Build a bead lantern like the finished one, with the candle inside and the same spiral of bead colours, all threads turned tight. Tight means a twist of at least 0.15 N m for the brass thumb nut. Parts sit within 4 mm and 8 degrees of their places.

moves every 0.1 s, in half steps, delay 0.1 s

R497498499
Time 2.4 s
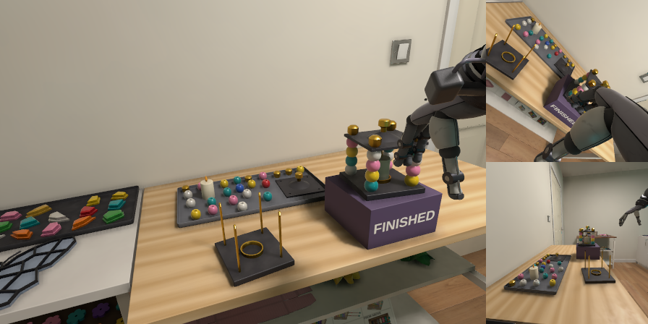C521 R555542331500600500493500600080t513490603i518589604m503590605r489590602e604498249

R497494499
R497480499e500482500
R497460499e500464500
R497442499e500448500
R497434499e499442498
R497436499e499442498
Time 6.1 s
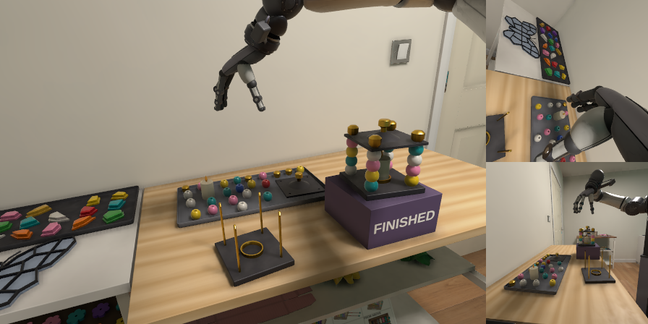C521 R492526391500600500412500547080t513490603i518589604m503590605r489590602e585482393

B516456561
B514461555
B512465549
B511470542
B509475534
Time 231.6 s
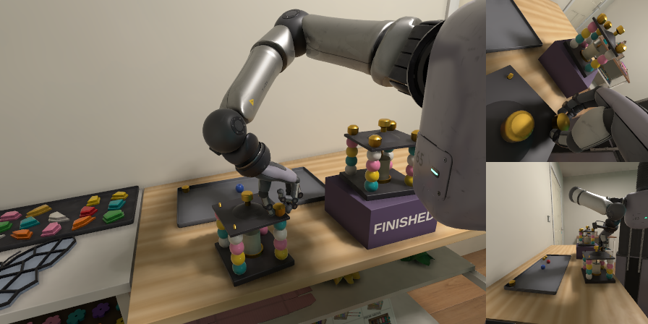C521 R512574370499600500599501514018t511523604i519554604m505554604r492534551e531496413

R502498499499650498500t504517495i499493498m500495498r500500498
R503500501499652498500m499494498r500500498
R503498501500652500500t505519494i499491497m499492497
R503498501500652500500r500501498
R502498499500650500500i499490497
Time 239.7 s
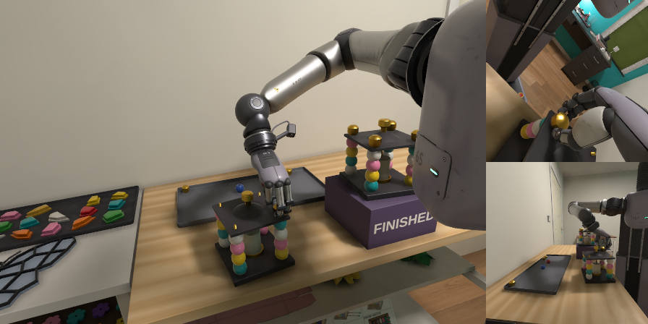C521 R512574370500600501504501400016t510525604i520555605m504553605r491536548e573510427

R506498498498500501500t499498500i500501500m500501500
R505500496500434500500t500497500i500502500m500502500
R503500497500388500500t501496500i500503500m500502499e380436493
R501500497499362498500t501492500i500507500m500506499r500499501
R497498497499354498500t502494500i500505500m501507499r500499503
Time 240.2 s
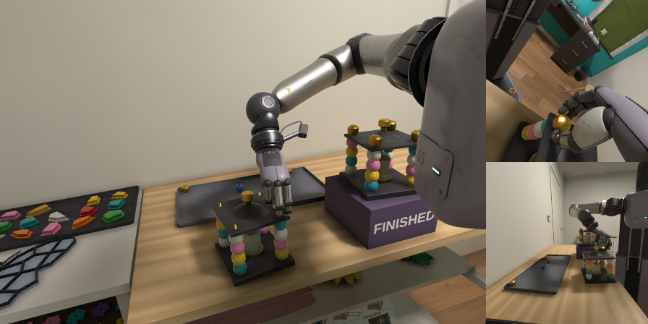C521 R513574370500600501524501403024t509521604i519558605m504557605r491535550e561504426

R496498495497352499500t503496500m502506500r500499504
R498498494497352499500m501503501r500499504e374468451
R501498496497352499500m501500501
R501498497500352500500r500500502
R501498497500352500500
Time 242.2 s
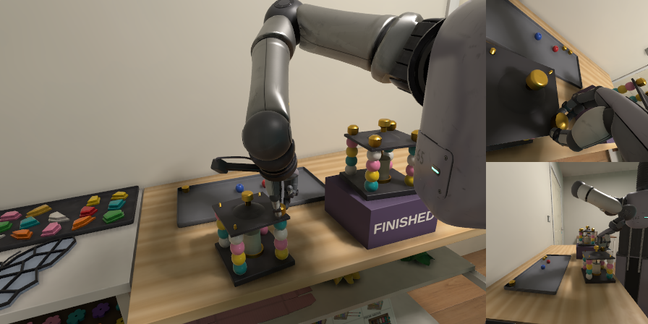C521 R512574370500600501541500591017t512523604i520553605m505553604r491534551e524491405

R500500500500614500500r500501498
R500500500500626500500e530524534
R502500499500630500500m500495498r500501498
R502500499500630500500
R502500499500630500500
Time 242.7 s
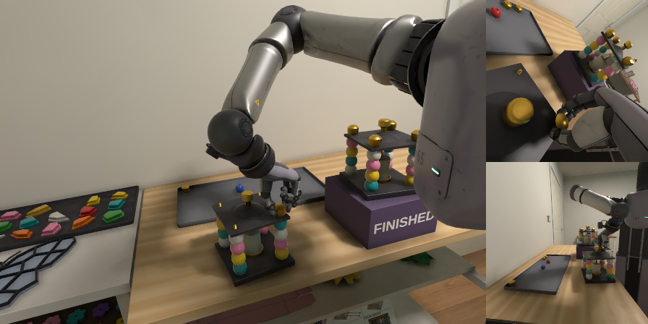C521 R512574370500600500594500534017t512523604i520553605m505553604r491535548e529495411

R502500499500632500500t504519494i499491497r500501499
R503500501500632500500
R503500501500632500500
R503500501500630500500
R503500501500630500500
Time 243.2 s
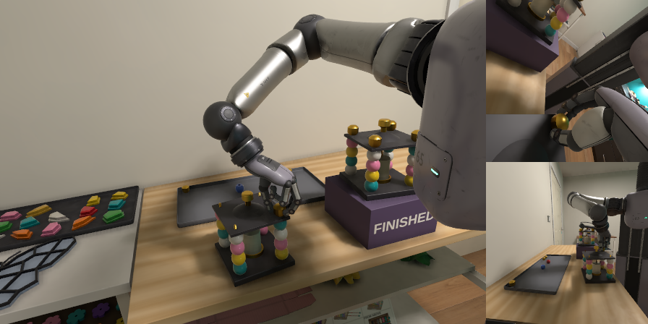C521 R512574370500600500584500446017t511523604i520553605m505553604r491536547e545499421

R503500501500632500500
R504500499500632500500t507518495
R504500499500632500500
R504498499498622501500t505513496i498492497m500494498
R504498499497582499500t501504499i499497499m500498499
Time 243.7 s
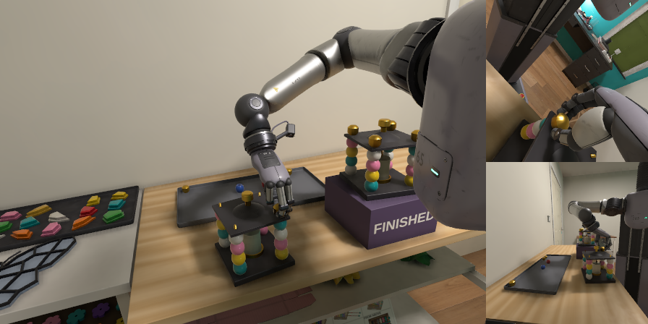C521 R512574370500600501509501400017t511524604i520554605m505555604r491536547e571509427

R503498497498530501500t499499500i501500500m500501500
R503500497500460500500t500497500i500501500m500502500
R501500497500406500500t500496500i500503500m500502500e396440499
R499500498500372500500t500496500i500504500m500503500
R497500497499358498500t501494500i500507500m500506500r500499504
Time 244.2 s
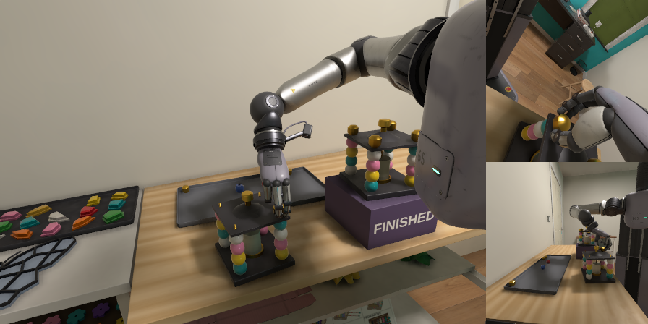C521 R513574370500600501514501401024t510521604i520557605m505559605r491536547e564505426

R498498494497352499500t502495500m500507500
R498498494497350499500m500503500r500499504
R501498496498352501500r500499504
R499498496500352500500r500499504
R501498497500352500500t501500500e415480446
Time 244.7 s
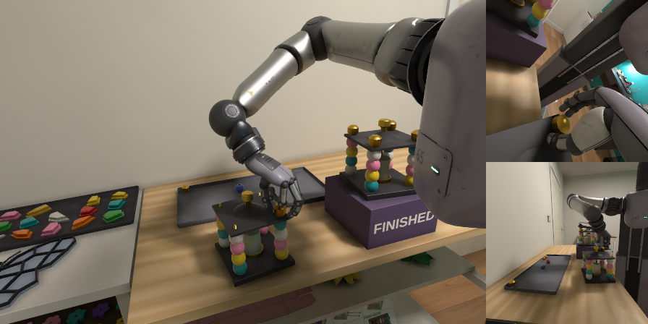C521 R513574370500600500592500462035t512515604i520563605m505564605r491535553e537497417

R499498498500352500500
R499498498500352500500
R499498498500352500500t500504500i500496500m500496500
R501498497502352499500t500510500i500495500m500490500
R501498497502362499500i500495500m500493500
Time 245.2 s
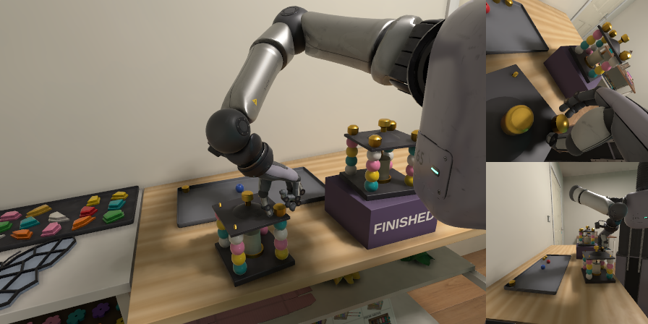C521 R512574370499600500579501561031t513517604i520561605m505561605r491534555e525492407

R501498497502408499500t500503500i500495500m500495500
R501498497499466498500t500497500i500495500m500497500e496500495
R502498499500538500500t500505499i499498500
R502500499500594500500t501513497i499496498m500495498r500500498
R499500498500630500500t502520494i499493497m500493496
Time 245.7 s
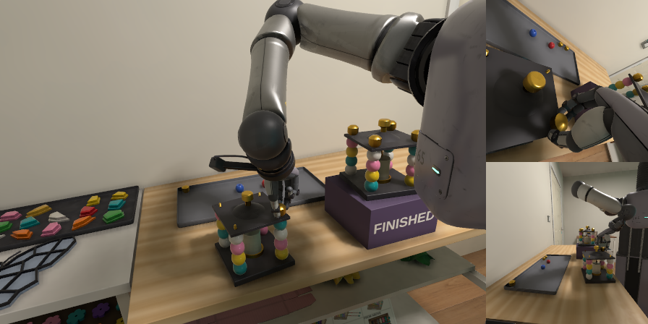C521 R513574370500600500552500586020t512521604i520555605m505554605r491534555e524491406

R499500498500644500500t503519494r500500498
R500498500500650500500t503520494i499492498m499492497r500500498e549528547
R503498501500650500500t504518494r500500498
R503498501499652498500r500500498
R502498499499652498500t505519494m500492497r500500498
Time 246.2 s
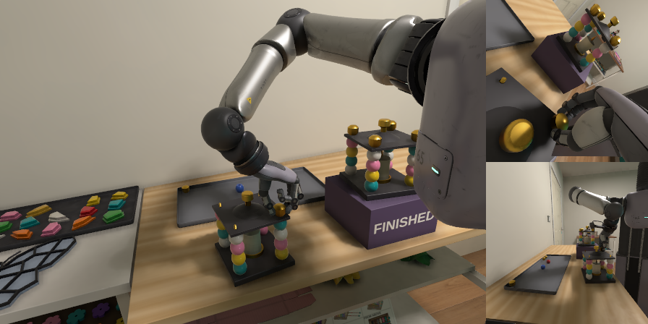C521 R512574370499600500600501503017t510523604i520553605m505553604r491534551e534496415

R502498499499652498500
R503498501500650500500r500501498
R503500501500650500500
R504500501499650498500
R504500501499652498500t506519494r500501498
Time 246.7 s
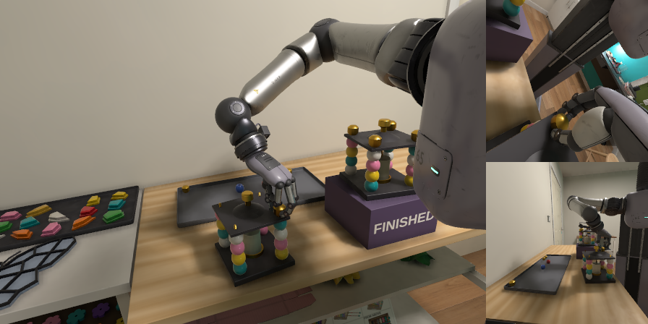C521 R512574370499600501553501415017t510524604i520554605m505553605r491535549e557502425

R504498499497642499500t505514496i499494498m500493497
R504498499497596499500t502504499i500498499m500497499r501500500
R503498497497538499500t500498500i500500499m500499500r500499501
R503500497500464500500t500497500i500501500m500501500
R501500497500408500500t501496500i500503500m500502499e403444499
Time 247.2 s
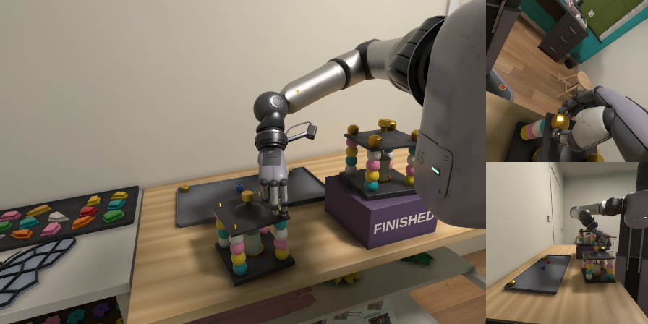C521 R512574370500600500487500401020t509523604i520555604m505555605r491535548e574511427

R501500497500372500500t501496500i500504500m500503499
R499498496497358499500t502494500i500506500m500507499r500499503
R499496496497354499500m500507500r500499505
R498498494497352499500t502497501i500504501m500505501
R499498496500352500500m500501501r500500504
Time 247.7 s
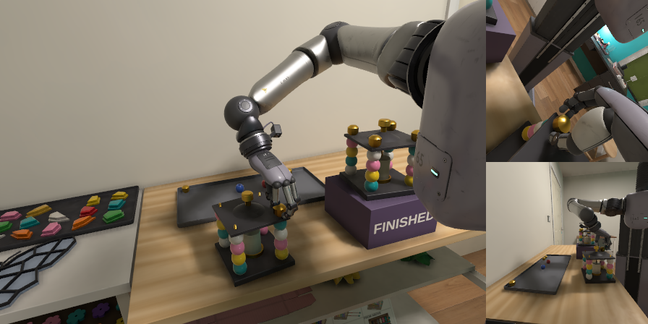C521 R513574370500600500569500427033t511517604i520562605m505563605r491534552e547499421

R499498496500352500500e395478444
R499498498500352500500t501500500
R501498497499352498500
R501500497500352500500
R501498497500352500500t500505500i500495500m500496500
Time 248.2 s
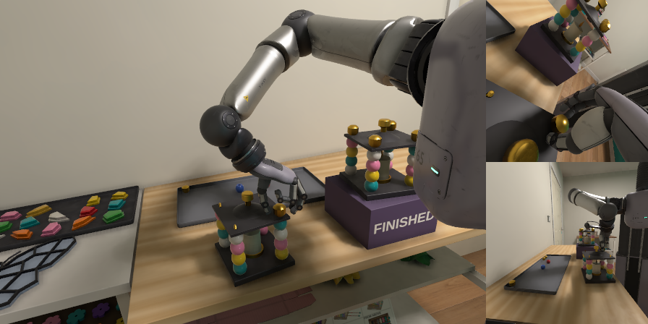C521 R513574370500600500597500524035t513516605i520563606m505563605r491534555e528494410

R499498498500352500500i500494500m500495500
R499498498500360500500t500505500i500494500m500495500e480480473
R501498497502400499500t500505500i500494500m500495500
R501498497502444499500t500505500i500495500m500495500
Rt500502499i500499499m500499499
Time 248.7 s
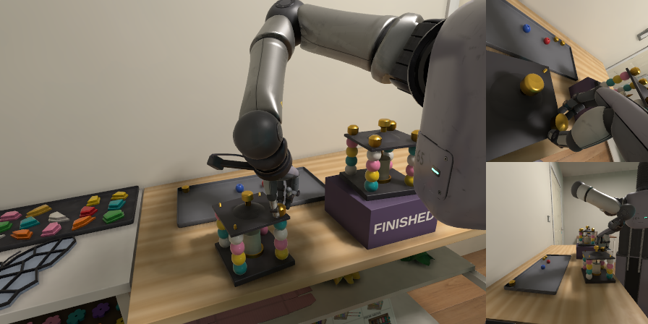C521 R513574370500600500540500592022t513521605i520556606m505557605r491534555e524490405

Rt500508498i499497499m500498499
Rt501515495i499494497m500495497r500500498
Rt502519494i499491497m500493497
Rr500500498
Rt501519494i499491498m500494498r500500498
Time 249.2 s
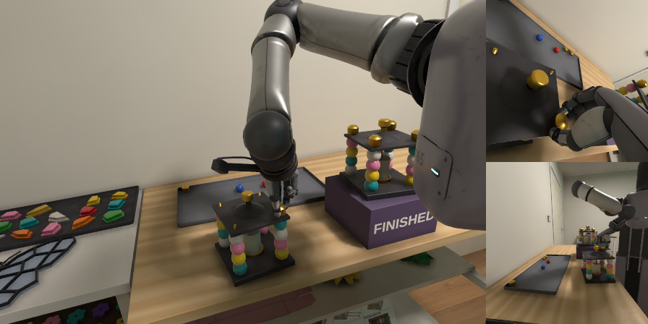C521 R512574370500600500535500594017t513524604i520554605m505553604r491534553e524490405

R502498499500506500500r500500498
R502498499500512500500r500500498
R502498499500538500500i498491497r500500498
R502500499500572500500
R502500499500604500500t503518494r500501498
R502500499500622500500
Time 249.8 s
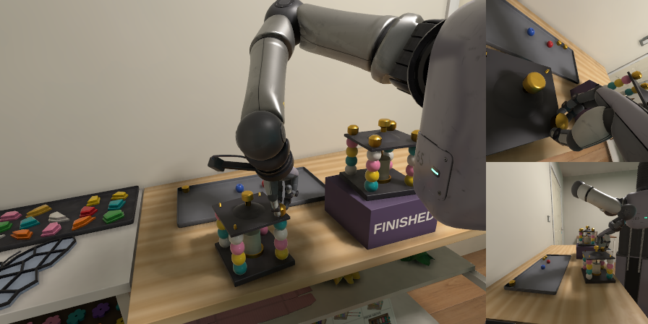C521 R512574370500600500556500583017t512524604i520553605m505553604r491534550e524491406

R502498499500630500500
R504498499500632500500r500501498e544526544
R502498499500634500500
R502500499500634500500
R502500499500634500500
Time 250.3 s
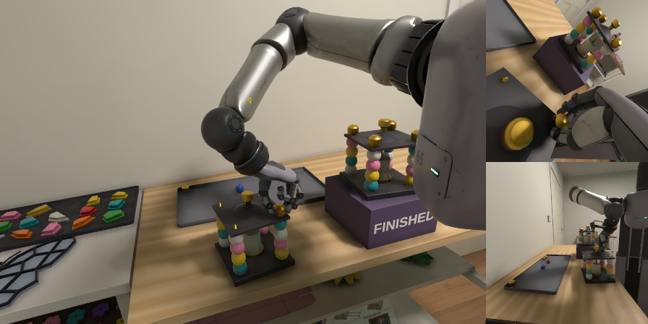C521 R512574370500600500598500518017t512524604i520553605m505553604r491536547e530495412

R504498499499632498500
R504498499499632498500
R504498499499632498500
R504498499499632498500t505519494
R502500499500632500500
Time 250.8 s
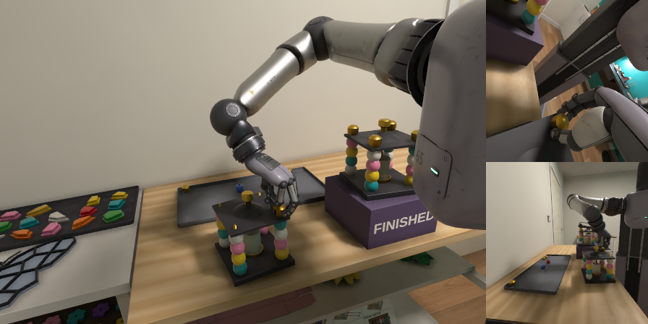C521 R512574370500600500567500426017t511524604i520553605m505554604r491536547e552500423

R502500499500634500500
R504500499500634500500
R503498497497608499500t503509498i499495499m500496499
R503498497496560499500t500499500i500499500m500499500
R501498497497496499500t500498500i500501500m500501500
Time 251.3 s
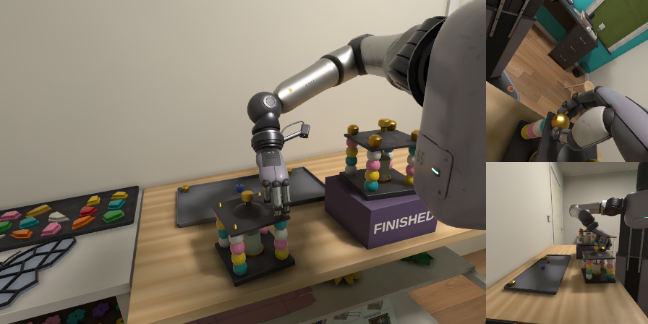C521 R512574370500600501493501400017t511525604i520554605m505555604r491536547e574511427

R501500497500432500500t500497500i500502500m500502500e422452500
R499500498502386499500t501496500i500504500m500503500
R499500496499362498500t501493500i500507500m500506500r500499502
R496498495497354499500m500507500r500499504
R498498494497352499500t501496500m501504500r501498505
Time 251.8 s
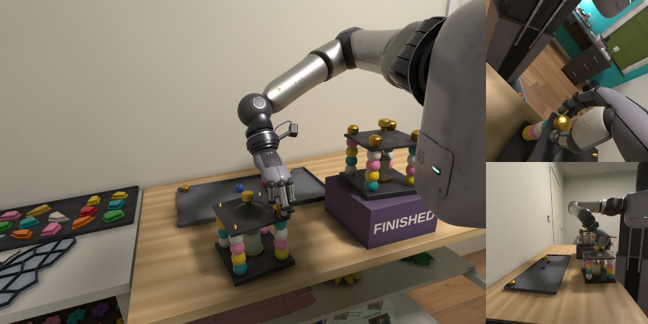C521 R513574370500600501543501410029t511518604i520560605m505561605r491535548e554501424

R499498496497352499500t501498500i500502500r500499505
R501498496500352500500r500499504e391476445
R499498498500352500500m500499500r500500503
R501498497500352500500t501500500
R501498497499352498500
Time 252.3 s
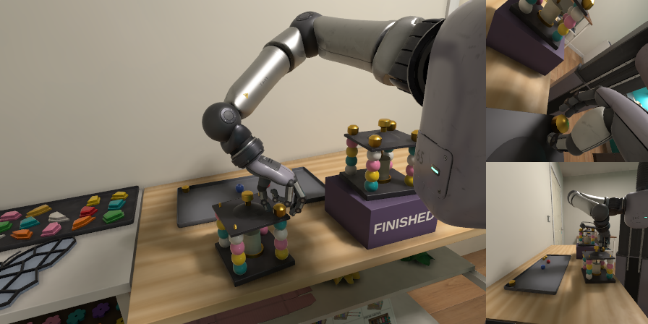C521 R513574370500600500598500482035t512516604i520563605m506564605r491534554e535496416

R499498498500352500500
R499498498500354500500t500508500i500492500m500492500
R499498498500354500500t500502500i500499500m500499500e475478470
R501498497502382499500t501508499i499496499m500496499r500500499
R501498496502434499500t500503500i500495500m500495500r500500501
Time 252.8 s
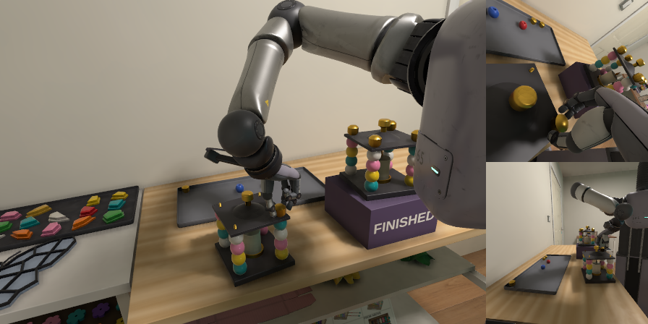C521 R512574370500600500565500576026t513520604i520559605m505559605r492534555e525491406

R501498497500502500500t500500501i500496500m500496500
R501500497500568500500t499497501i500497501m500496501r500500501
R502500499500612500500t500503500i500499500m500499500
R499500498500634500500t501513496i499494498m500495498r500500498
R499498498500642500500t502522494i499490497m499491497
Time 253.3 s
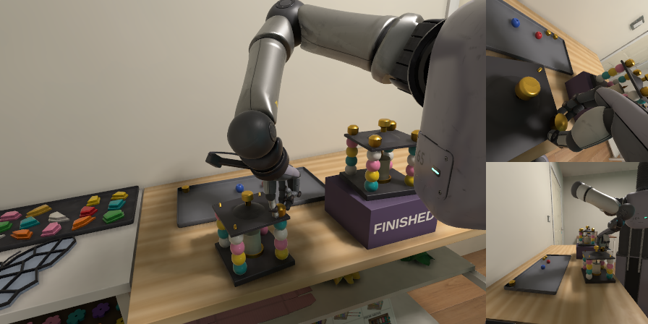C521 R513574370500600500572500569022t513520605i520555605m505554605r492534556e526492407

R499498498500644500500t502521493m499492497r500500497e552530550
R502498499500646500500
R502498499500646500500t504519494i498491497m500492497r500500498
R502498499499646498500r500500498
R502498499499646498500r500500498
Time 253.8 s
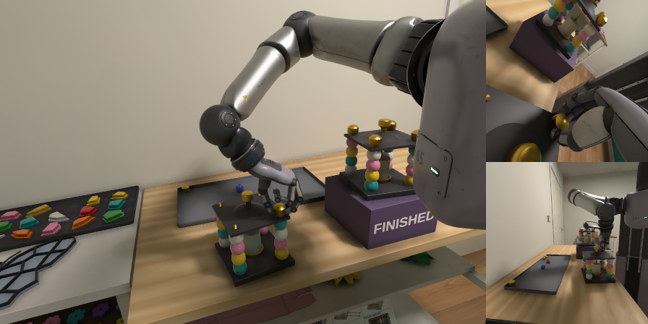C521 R512574370499600500597501475017t510523604i520553605m505553605r492534552e539497418

R502498499500646500500
R502498499500646500500r500500498
R503498501500646500500
R504498501500646500500t505518495r500501498
R504498499498616501500t503509498i500495499m500496498r500500499
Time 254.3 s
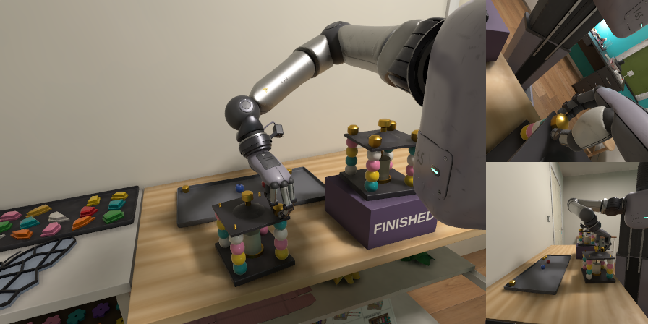C521 R512574370500600501529501404017t510524604i519554605m505554605r492534549e565505426

R503498497498566501500t500499500i500499500m500499500r500500501
R503498497498498501500t500498500i500501500m500501500
R501500497500434500500t501497500i499502500m500501500
R501500497502388499500t501496500i500503500m500502500e376434488
R499500498500364500500t501493500i500507500m500507500r500500502
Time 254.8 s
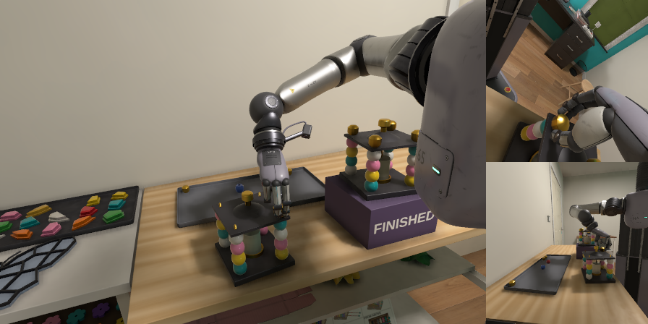C521 R513574370500600500511500401022t510522604i519556605m505557606r492534550e565505426

R499498496500356500500t502494500m500507499r500500503
R499498496497356499500r500500504
R500498494497356499500m500502500r500500503
R501498496499356498500t501500500r500500502
R499498496500356500500m500499500
